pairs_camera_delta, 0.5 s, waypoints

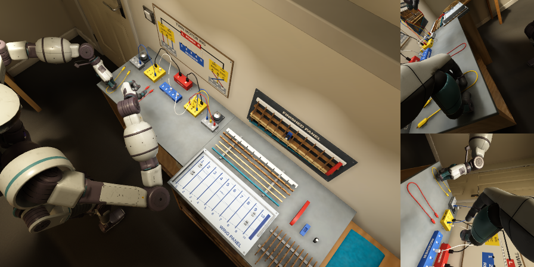R -323 -240 1468, 45 -26 85, -72 -67 18, 14, tips 21 34 153, 23 82 155, 9 54 93. L -583 -308 1742, 1 43 90, -78 -56 28, 6, tips 24 -39 133, 26 -77 134, 9 -55 93. Base. Camera 1421, -1 -43 -90

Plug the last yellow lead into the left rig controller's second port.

R: position x=+0 y=+0 z=+0 grip=-1 thumb thumb_x=+0 thumb_y=-1 thumb_z=+0 index index_x=+0 index_y=+0 index_z=+0 middle middle_x=+0 middle_y=-1 middle_z=-1 | L: position x=-1 y=+1 z=+3 rotation rx=+0.1 ry=-0.1 rz=+0.1 grip=-6 thumb thumb_x=+0 thumb_y=-7 thumb_z=+0 index index_x=+1 index_y=+6 index_z=+1 middle middle_x=+0 middle_y=+0 middle_z=+0
